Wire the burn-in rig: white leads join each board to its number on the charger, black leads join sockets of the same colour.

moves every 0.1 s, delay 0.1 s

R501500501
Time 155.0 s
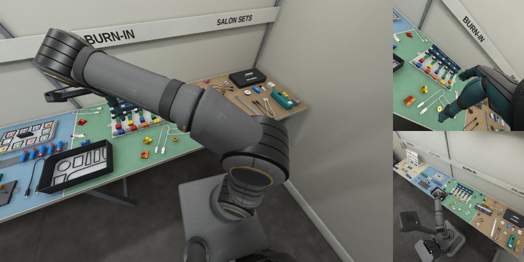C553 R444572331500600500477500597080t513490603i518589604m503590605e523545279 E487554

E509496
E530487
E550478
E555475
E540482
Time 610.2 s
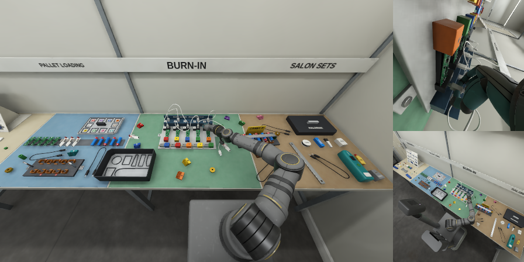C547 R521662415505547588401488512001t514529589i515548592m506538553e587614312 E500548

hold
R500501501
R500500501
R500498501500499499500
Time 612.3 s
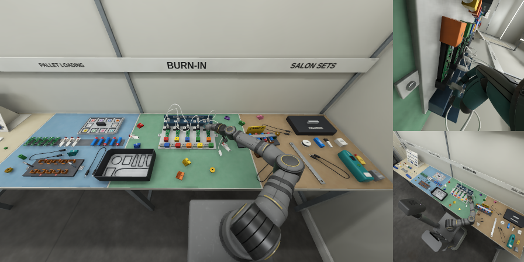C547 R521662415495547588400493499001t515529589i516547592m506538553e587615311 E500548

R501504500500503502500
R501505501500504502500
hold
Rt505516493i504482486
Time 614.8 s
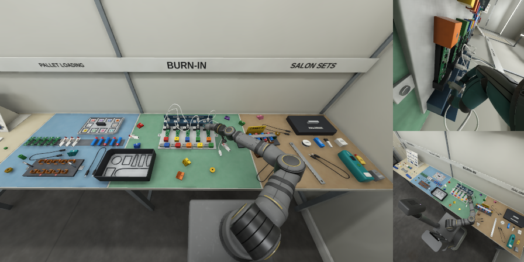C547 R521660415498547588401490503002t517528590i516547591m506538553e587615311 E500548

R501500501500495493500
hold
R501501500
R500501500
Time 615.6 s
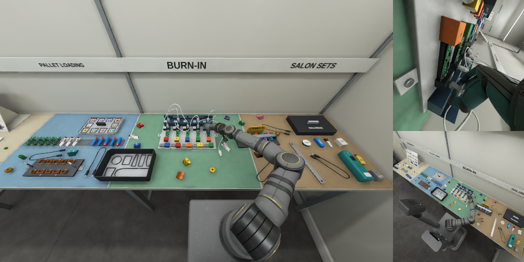C547 R521661415497547588400497498002t517528590i516547591m506538553e586612312 E500548

R500504500500503502500t500518491
R500505500500503503500
hold
hold
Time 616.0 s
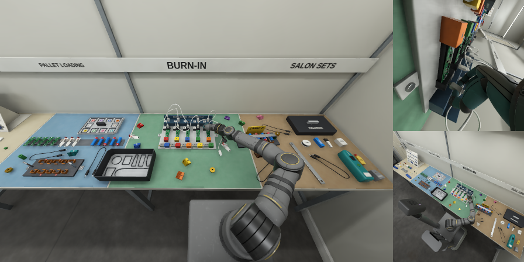C547 R521662416499547588400495502002t515528590i516547591m506538553e586614312 E500548

hold
R500504500t503520489i504481486
hold
R499505499i505481485
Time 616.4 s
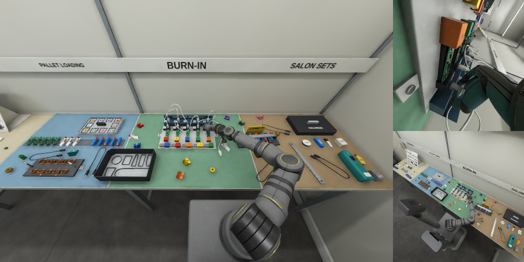C547 R521662416499547588400493503002t515528590i516547591m506538553e586614312 E500548

Rt504520489
R499506499
hold
R500506500
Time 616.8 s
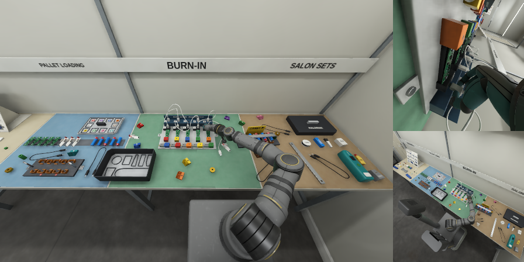C547 R521662415499547588400493503002t514528590i516547591m506538553e586614312 E500548

R500506500
hold
hold
R500504500t502511495i502489494
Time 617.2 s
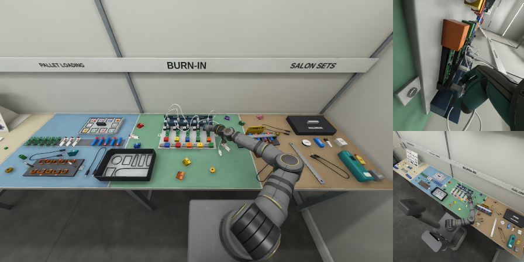C547 R521663415499547588400493503001t514528590i516547591m506538553e586615312 E500548

R500502500t501500500i500499500
R500500500t500499500i500501500
R500498500t501499500
R500495500t501498499i500501499
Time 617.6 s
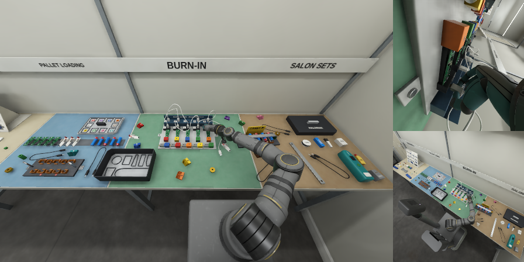C547 R521663415499547588400494503004t513526591i515548592m506538553e587614312 E500548

R500493499i499502499
R500491499t500495500i499507500m500499504
R501490499m500498506
R501491499t500498501m500498506
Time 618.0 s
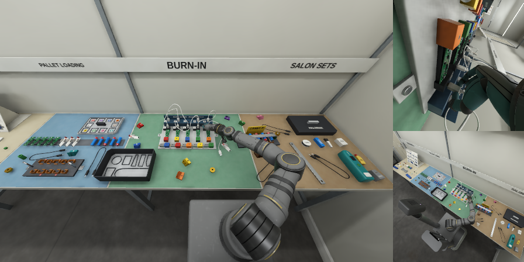C547 R521661415499547588400494503008t514523590i515551591m506538553e587613311 E500548

R500493499t501502500i500501500m500500505
Rm500501504
R500498500
hold
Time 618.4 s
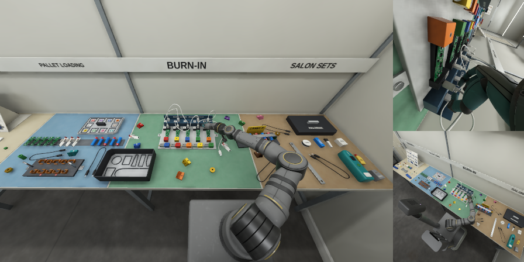C547 R521658414499547588400494503011t514523590i515556591m506536561e587610311 E500548

hold
R500498500t500504500i500495500
R500497501
R500497501i500495500
Rt500502500i501495500
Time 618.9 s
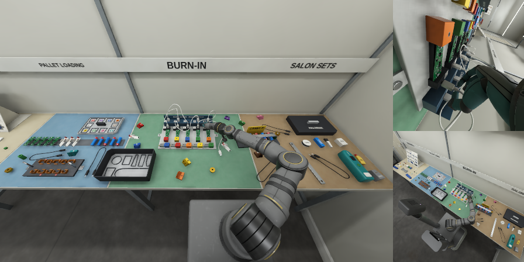C547 R521658415499547588400494503006t515526590i515552592m506537562e587610311 E500548

Rt500502500i501495500
Rt500502500i501495500
Rt500503500i500495500
Rt500503500i500495500
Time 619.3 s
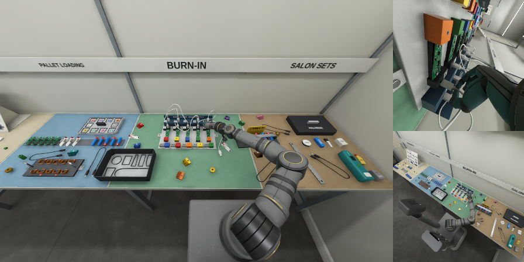C547 R521657415499547588400494503001t515528590i516546592m506537562e587610311 E500548

Rt500504500i501495499
Rt500501499i500498499
Rt501504498i501496497m500500499
Rt501505498m500500497
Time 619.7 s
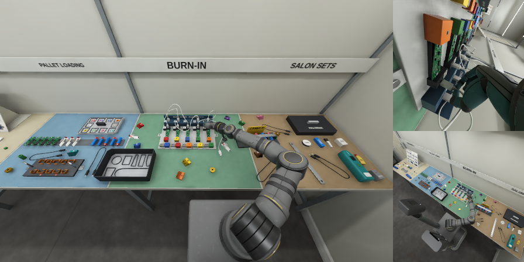C547 R521657415499547588400494503000t514530591i516543592m506537562e587610311 E500548

hold
Rm500500497
Ri500495497m500500497
R501502500
R501503500499500500500t500505498i501495497m500500497
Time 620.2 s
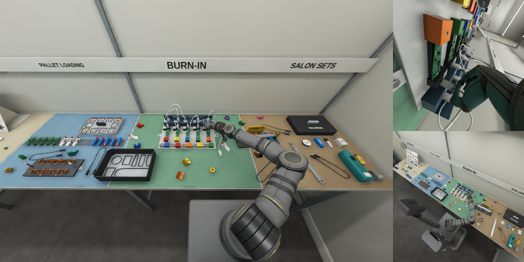C547 R521657415499547588400494503000t515530591i516543592m506537558e587610311 E500548

R501504500
R500505500i501494497m500500498
R500505500t501506497m500500498
R500506500i501493496
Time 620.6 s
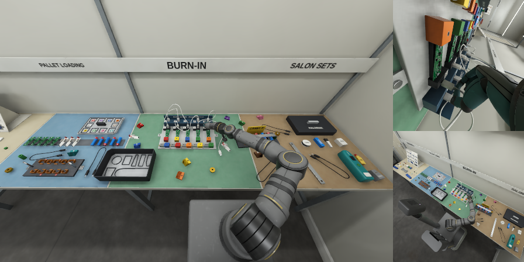C547 R521658415499548588400494503000t513531590i516543592m506537555e587610311 E500548

R500507500m500501498
R500507500
R500508500
R500508501
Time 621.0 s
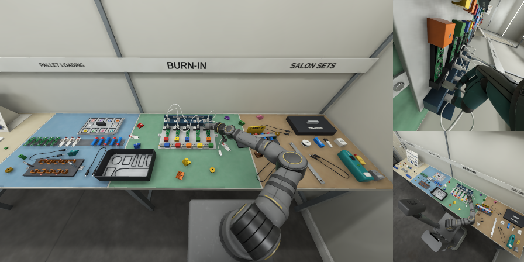C547 R521658415499548588400493503000t512531589i516543592m506538553e587610312 E500548

R501508501
R501509501
hold
hold
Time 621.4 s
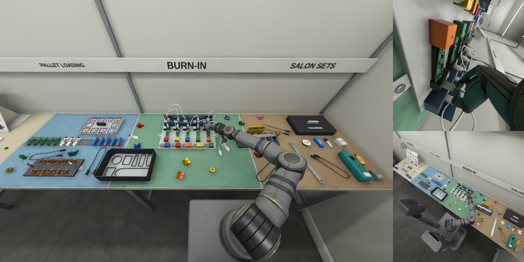C547 R521659415499547588400493503000t512531589i516544592m506538552e587611312 E500548

R501506501
R501503500t503501500i500498498m500499502
R501500500t502494502i499508500m500498506
R501498500t502488501i498515500m499500507
R500496500t501488501i498515500m499500508
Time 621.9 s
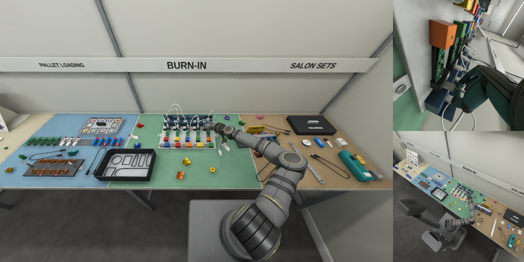C547 R521659414499548588400494503000t513530590i516546591m506537555e587610311 E500548

R500494499
R500488494t500497500
R500482489i500501500
R500474484498499500500i500499500
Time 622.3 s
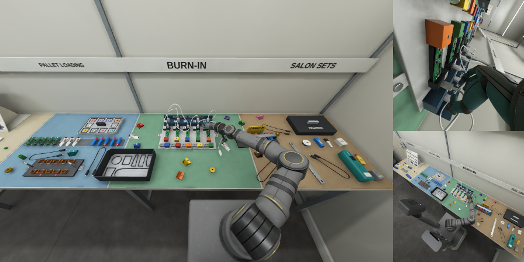C547 R521657413499548588400494503017t514519591i514561591m505537562e587608310 E500548

R501470483494499500500i500499500
R500470486488498499500
R500473489483498498500e479443497
R500476492479498498500
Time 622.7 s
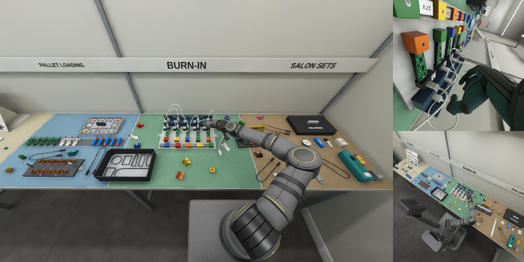C547 R521648408498553585400494502017t514519590i514560591m505537563e588595307 E500548

R501477492478498498500
R502479491478498498500
R504481488478498498500
R506485486478498498500
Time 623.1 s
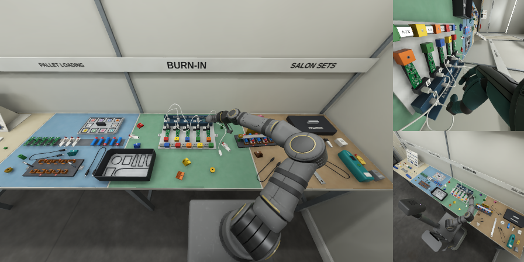C547 R521640404498573568400497500017t514519590i514560591m505537563e578578307 E500548

R507488484478498498500
R508493483479498498500
R509496483479498498500
R510499483478498498500
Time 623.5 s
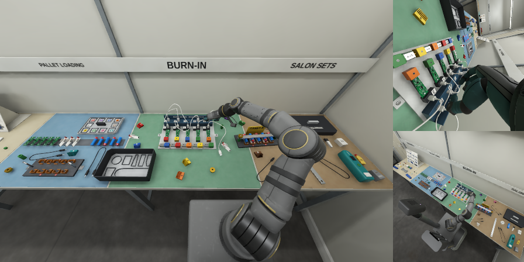C547 R523636398498589546400499498017t514519590i514560591m505537563e571572307 E500548

R510502483478498498500
R510504483478498498500
R510506484478498498500
R510507484478498498500
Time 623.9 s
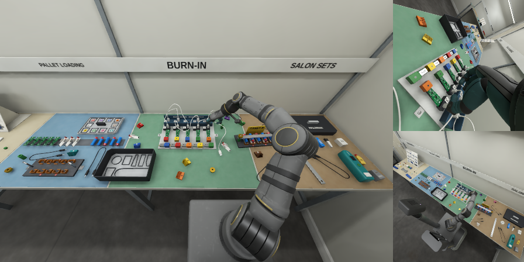C547 R527637391500598521400501496017t514519590i514560591m505537563e568573310 E500548

R510508485478498498500
R510508485478498498500
R510509485479498498500
R510511485479497498500
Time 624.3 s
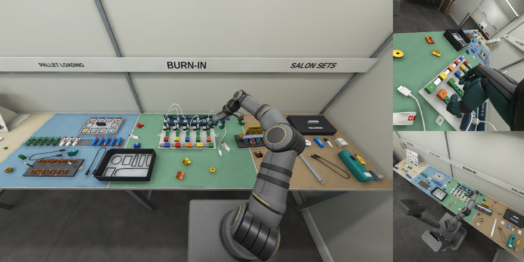C547 R530639384502600494400501493017t514519590i514560591m505537563e565578316 E500548

R510512485479497498500
R508513486478498498500
R508515486478498497500
R507518489478498498500
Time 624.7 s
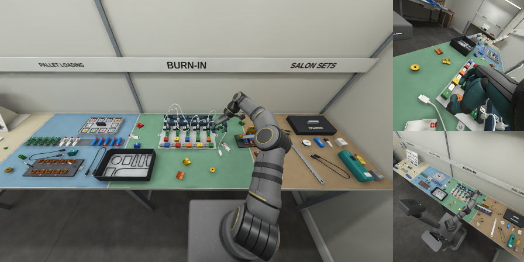C547 R534643378505595469401501490017t514519590i514560591m505537563e563587321 E500548

R506521491480498498500
R504528494486498499500
R502532497493499499500
R501530499
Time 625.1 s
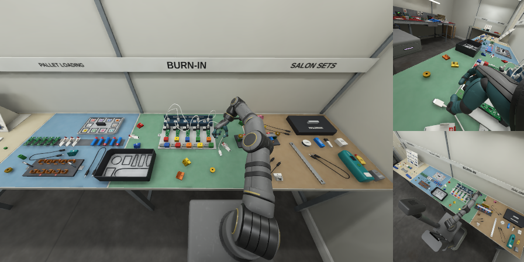C547 R536650374508585447401501487017t514519590i514560591m505537563e557601327 E500548

R500522500
R500513500
hold
hold
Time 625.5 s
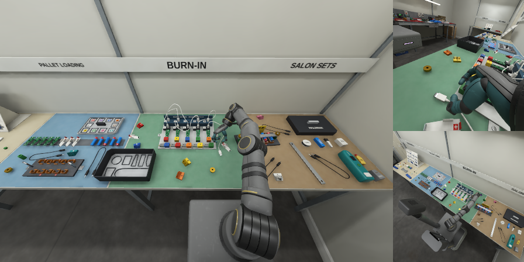C547 R536659374508583445401501487017t514519590i514560591m505537563e555607329 E500548

hold
hold
R501506496502500501500t500501500
R502514491503499501500t500503499i500497499m500500499
R503523485503499501500t500502500i500498500m501500500
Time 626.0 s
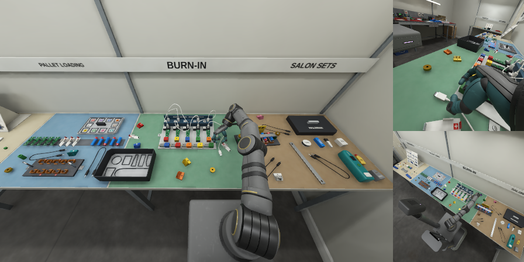C547 R536660373508584446401501487017t514519590i514560591m505537563e556607328 E500548

R504527483503499501500
R503527485t500503499i500497499m500500499
R503524489t500499500i500499500m499500500
R501518493t500502500i500498500m500500499
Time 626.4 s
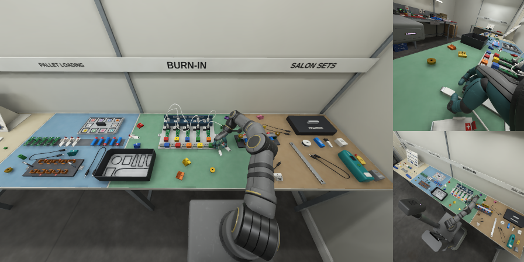C547 R537669368507586449401500486013t514521590i514557591m506537562e563602326 E500548

R501513496t500500501i500500501m500500501
R500507498t500501500i500499500m501500500
Ri500501500m500500501
hold
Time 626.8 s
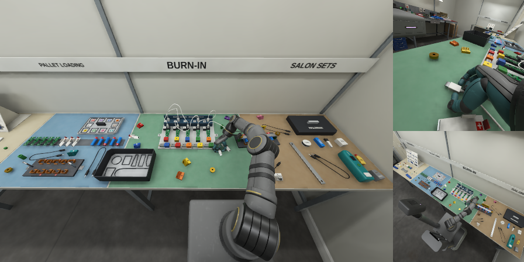C547 R537675366507586449401500486011t514522590i514556591m505537562e564604326 E500548

Rt500500501
hold
Rt500502501i500498501
Rt500505500i500496500
Ri500495500
R499501500499499500500i500495500
Ri501495500
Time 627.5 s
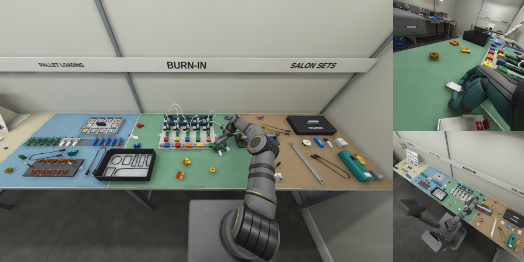C547 R538675366507586449401500486007t515525590i515554591m505536562e564603326 E500548

Rt500498500i500499500
R500501500500500500500t500503498i501495497m500500499
Rt501509495i502490494m500500497
Rt501513493i502487492
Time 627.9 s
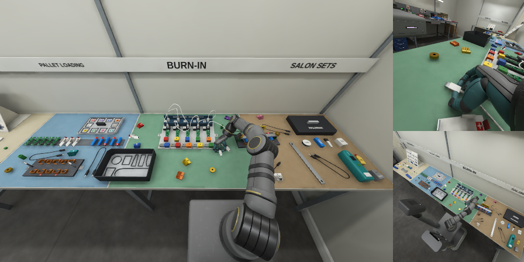C547 R537675366507586449401500485006t515526590i515552591m505536562e563604326 E500548

R500500500t501513494i502488493m500500497
R500498500t501514494i500486493m500500497
R500490500
R500479500501500500500t502512494i500488493m500500497
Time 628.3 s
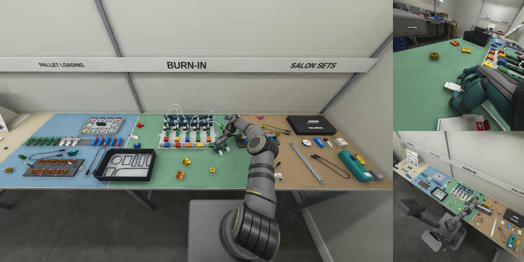C547 R537675366508586449401500485004t515527590i518551591m505537558e564604326 E500548

R500465500505501501500t502508496i499492495
R500455499511501501500t502506497i498494496m500500497
R500449499516502501500
R497448501519502502500i500494497m500501498
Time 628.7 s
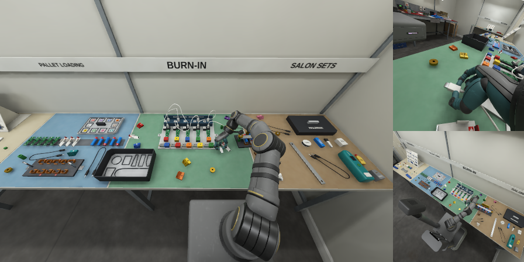C547 R537665366507589454401500486004t515526590i516551592m505537555e566594323 E500548

R492452507521502502500
R485458515521502502500
R478468524521503501500
R473477530521503502500
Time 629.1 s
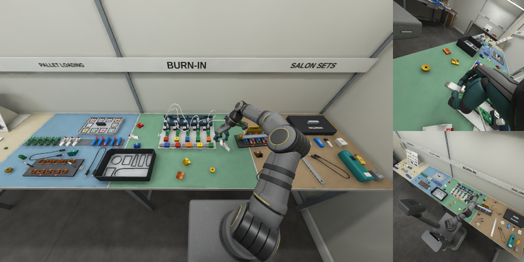C547 R535648370504597477401502489005t516526590i515551591m505538553e569577313 E500548

R470484534522503502500
R468487535522502502500t500508497i501493496
R468489535522502502500t500510496i502491495
R468490535522502502500t500511495i502490494
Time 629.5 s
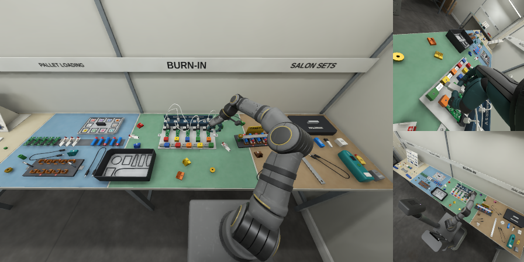C547 R524641382502600503400502493005t516526590i515551591m505538553e566573311 E500548

R468490535522502502500t501513494i503488494
R468490536522503502500t501514493i503487493
R468490536523503502500t501514493i500486492m500500499
R468491536523503502500t502515492i499485490
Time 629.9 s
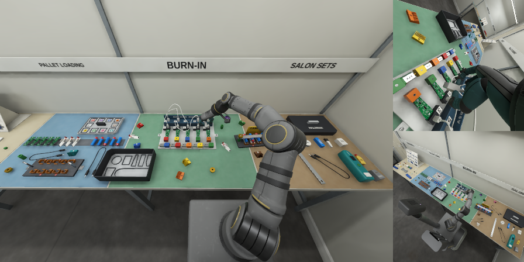C547 R513637395501596529400502496004t515527590i519550592m505538553e562573313 E500548

R468491536523502502500t502516492
R468492537521502501500
R466494541516502501500
R464499544
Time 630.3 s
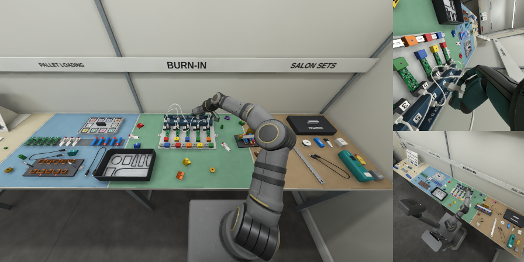C547 R501633409500584554400500499005t515527590i516551592m505538552e558575316 E500548

R464513543504501501500
R468528537
R477542527501500500500
R486547518
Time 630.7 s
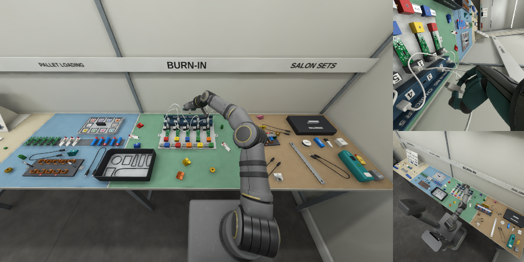C547 R489636424500580560400499500005t515527591i516550592m505538552e544588326 E500548

R495543509
R500534504t501514493i502486492
R503522501t500510496i501490495
R504514500t500508497i501492496
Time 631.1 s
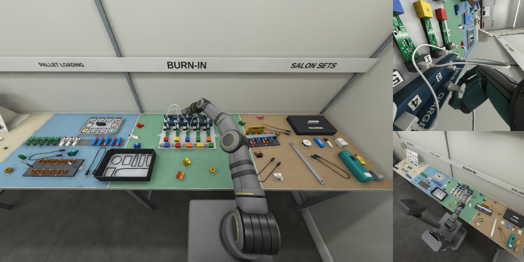C547 R485651429500579561400500500005t515527591i516550592m505538552e537601329 E500548

R503508499
hold
R501501500
hold
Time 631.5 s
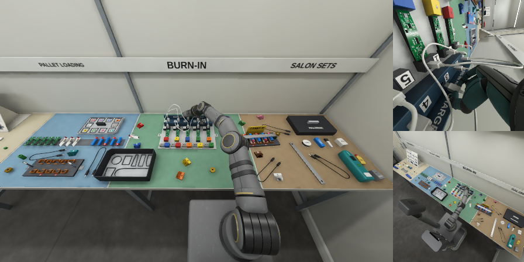C547 R486655429500579561400500500005t515526591i516550592m505538552e538603330 E500548

hold
hold
hold
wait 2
R501500498507501501500
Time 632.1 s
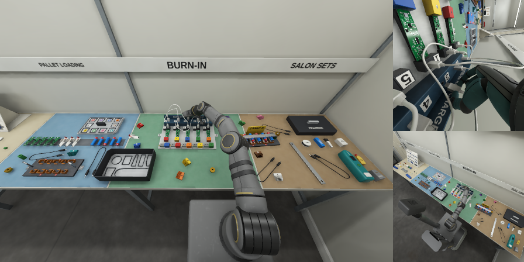C547 R486655429500579561400500500005t515526591i516551592m505538552e538603330 E500548

R502500496514501502500
R502500493519501503500
R502500493520501503500
R501501493520501503500
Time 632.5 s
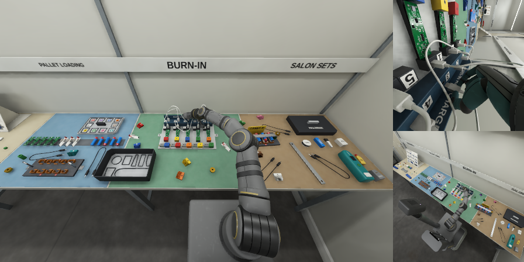C547 R486655428499568573400497501005t515526591i516551592m505538552e546599329 E500548

R501501494518502503500
R501501495513501502500
R501501498
hold
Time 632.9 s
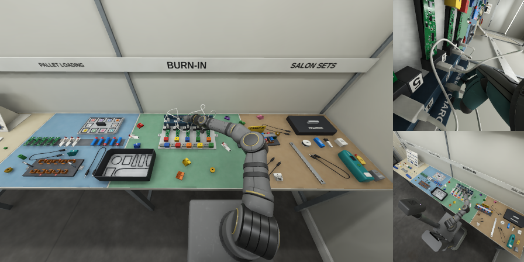C547 R486655426499553585400494502005t515526591i516551592m505538552e556602328 E500548

hold
hold
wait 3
R500500499499500500500
R500500499498500499500
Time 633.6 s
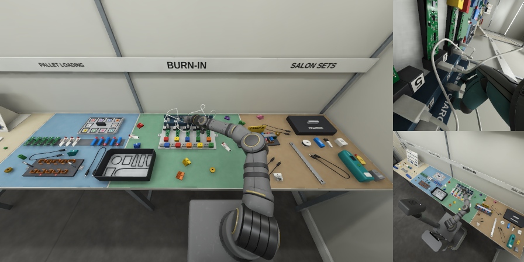C547 R486656426498552585400494502005t515526591i516551592m505538552e557603328 E500548

R500501499t501507497
R500502500499501500500i501493496
R501503500499502501500
R501504500500503502500
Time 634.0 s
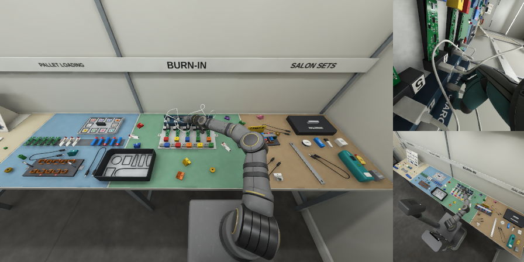C547 R486656426499554584400495502005t515526591i516551592m505538552e556602328 E500548

R501504499500504502500
R501504500500504502500
R501504500500504502500t501508497i501492496
R501505500500504502500t501509496i501490495
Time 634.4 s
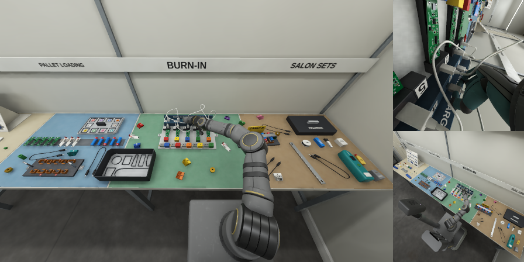C547 R487657426502554584401493507005t514527591i516551592m505538552e555602328 E500548

Rt502510496
R501504500500502501500t502511495i502488494
Rt503512494i503487493
Rt503513494
